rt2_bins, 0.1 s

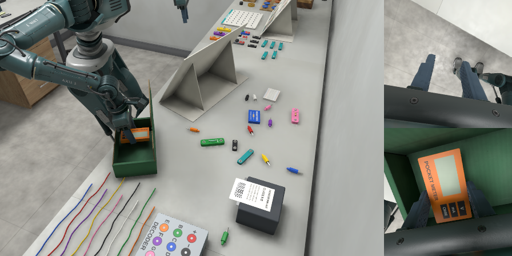R 271 -462 852, 21 6 -98, 26 -97 0, 55. L 345 343 949, 15 1 -99, 0 -100 -1, 40. Base. Camera 576 -1161 1558, -10 73 -68, 99 13 0

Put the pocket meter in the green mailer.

0 128 128 121 128 128 128 149 128 128 128 128 128 128 162 128 128 128
